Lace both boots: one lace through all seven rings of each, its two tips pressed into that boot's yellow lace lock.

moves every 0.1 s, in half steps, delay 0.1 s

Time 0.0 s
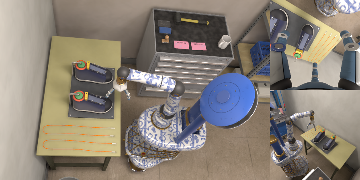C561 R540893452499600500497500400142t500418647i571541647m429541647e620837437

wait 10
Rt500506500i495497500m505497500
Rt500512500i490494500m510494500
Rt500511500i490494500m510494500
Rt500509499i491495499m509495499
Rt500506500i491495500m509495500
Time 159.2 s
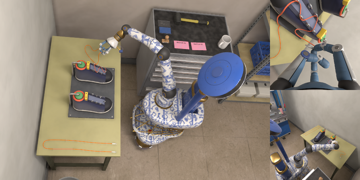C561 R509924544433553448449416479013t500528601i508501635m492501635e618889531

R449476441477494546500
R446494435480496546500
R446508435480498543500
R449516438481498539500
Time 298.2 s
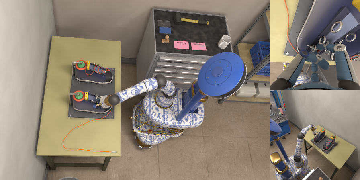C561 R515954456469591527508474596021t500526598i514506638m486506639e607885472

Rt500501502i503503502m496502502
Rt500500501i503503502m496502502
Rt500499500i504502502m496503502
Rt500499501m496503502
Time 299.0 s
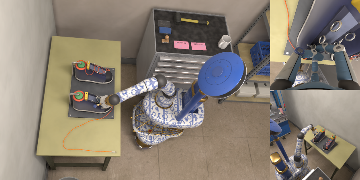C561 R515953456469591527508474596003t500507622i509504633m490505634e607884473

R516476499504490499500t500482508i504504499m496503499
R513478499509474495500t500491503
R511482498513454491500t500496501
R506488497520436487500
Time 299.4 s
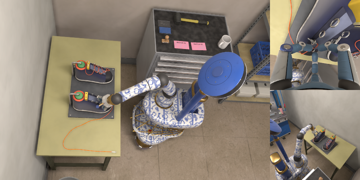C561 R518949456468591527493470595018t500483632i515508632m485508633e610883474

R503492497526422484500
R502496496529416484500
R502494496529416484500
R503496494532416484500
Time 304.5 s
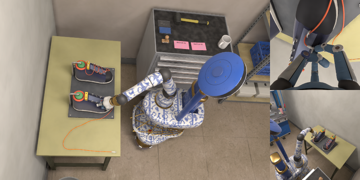C561 R514955453448584516485509402013t500529602i507503634m492503634e614879483

hold
hold
Rt500500501
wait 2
R500500500
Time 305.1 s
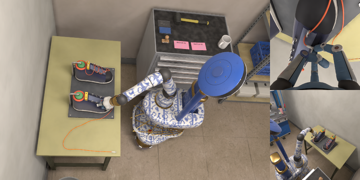C561 R514954453448584516485509402012t500528601i507502634m493502634e614879483

R500498494
R501494480
R504490466501500499500
R508488455505492493500
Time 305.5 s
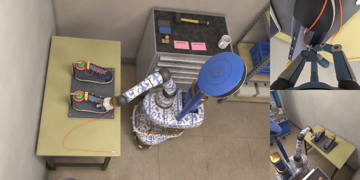C561 R515954450448584516484509402011t500528601i507500634m493500634e614880482

R513490450509478486500
R522500447515458475500
R526510449521438464500
R530516453520424457500
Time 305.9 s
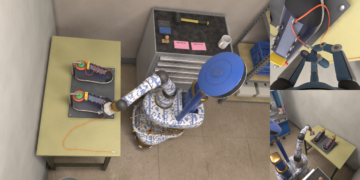C561 R519953439457589513510519402011t500528601i507500634m493500634e610882479

R534516455516418455500
R537512458512414457500
R539508459507412458500
R538506465500414462500
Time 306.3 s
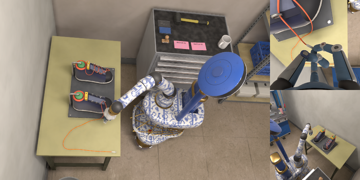C561 R527956429483598505571516431011t500528601i507500634m493500634e600887479

R535506468496420466500
R527504476494440476500
R516504482494462484500e474520505
R507500493496482493500e486512505
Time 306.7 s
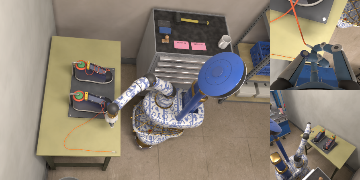C561 R535958422504600499597496476011t500528601i507500634m493500634e592894479

hold
hold
R500500500500500500500
hold
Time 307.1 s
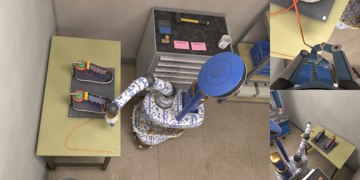C561 R535958422506600499598494481011t500528601i507500634m493500634e590895479

hold
R510512496
R522528491
R537552485
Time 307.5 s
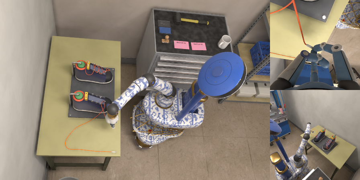C561 R537960421506600499598494481011t500528601i507500634m493500634e590895479

R546570479
R540574482
R526568490
R500554506
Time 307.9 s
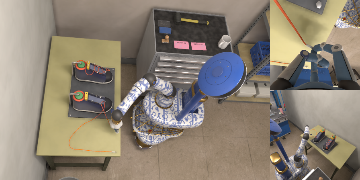C561 R545975417506600499598494481011t500528601i507500634m493500634e592894479

R474536519
R464524525
R466516523
R478510515
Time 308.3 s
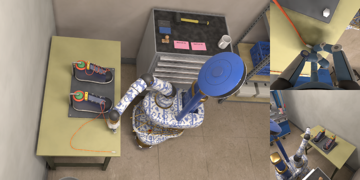C561 R540982421506600499598494481011t500528601i507500634m493500634e588897480

R491508505
hold
hold
hold
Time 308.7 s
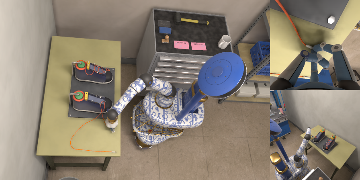C561 R538984422506600499598494481011t500528601i507500634m493500634e587898481

Ri494499497m506499497
Ri499500500m501500500
Rt500499500i501501500m499501500
Rt500498501i502501500m498501500
R500494500t500497501i502502499m498502499
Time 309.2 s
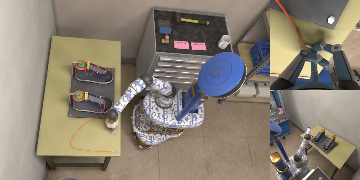C561 R538984422506600499598494481012t500528601i508500635m493500635e587898481

R500484500t500495504i502502500m498502500
R499476501500508500500t500481517i505505499m495505499
R499472501501518501500t500472523i509508499m491508499
R497476500503538500500t500471522i506506499m494506499
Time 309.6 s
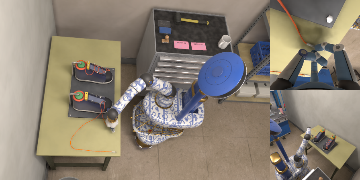C561 R538981422506600498598494479011t500520607i510503634m490503634e588897481

R497484500504560502500t500475515i503504500
R496492501504576502500t500484508i500501500
R496496501504584504500t500490504
R494498500504588504500
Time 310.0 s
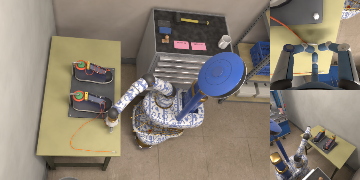C561 R537977422504600499580496441016t500487631i516509633m484508633e591895479

R496500501503590503500
R496500501503590503500m501500500
R496498501501590504500
R494498500501590504500
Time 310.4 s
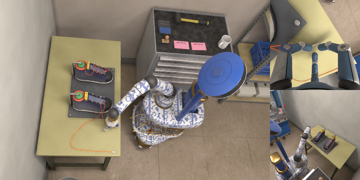C561 R536977423501600500525499403019t500483632i516509633m484509633e594893475

R496498501501590504500
R494498500498590504500
R496498501498590504500
R496500501498590504500
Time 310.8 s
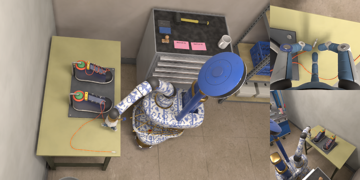C561 R535976423497600500458499409019t500483632i516509633m485509633e597891471

R496500501497588506500
R494498503497588506500
R494498503497588506500
R494498500496586504500
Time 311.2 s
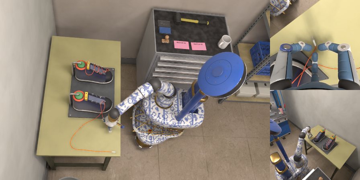C561 R533976423494600501410495456019t500483632i516509633m485509633e600890468

R497498500496578504500
R497500500496558504500
R497500500498538504500
R499498501499518501500
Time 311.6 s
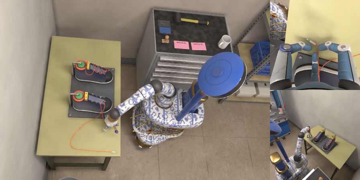C561 R532976423492600501401492511019t500483632i516509633m485509633e602890465

hold
R501500501500500500500
hold
Rt500505505
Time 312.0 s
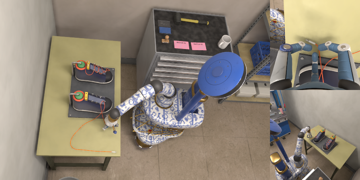C561 R532976423491600501402491519019t500483632i516509633m485509633e602890465

Rt500511505
Rt500517496
Rt500522487
Rt500521485
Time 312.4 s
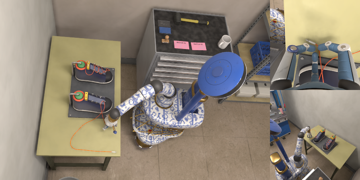C561 R532976423491600501402491519009t500496633i516509633m485509633e602890465

Rt500519483
Rt500517482
Rt500515481
hold
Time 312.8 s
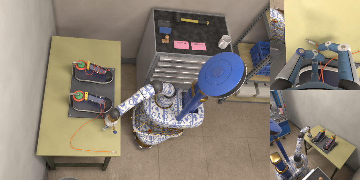C561 R532976423491600501402491519021t500521612i516509633m485509633e602890465

hold
R501504499
R504512499
R507520499500502500500
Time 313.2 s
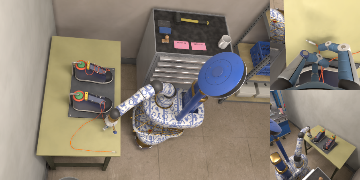C561 R533977423491600501402491519026t500528602i516509633m485509633e602890465

R506524497
R504524499t500500501
R503522500
R501516501
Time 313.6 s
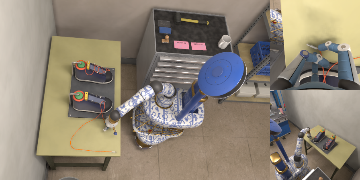C561 R534982423492600502402491520026t500528602i516509633m485509633e602891464

R500508500t500500498
R500502500
R500500500t500500498
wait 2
Rt500500501i492496502m508496502
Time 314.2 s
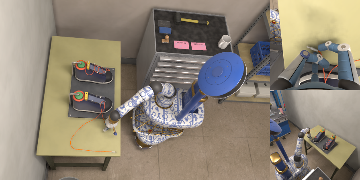C561 R534984423491600502402491520026t500528600i516509633m485509633e601891464

Ri491495500m509495500
Rt500500502i490495498m510494498
Ri489494495m511494495
Ri489494495m511494494
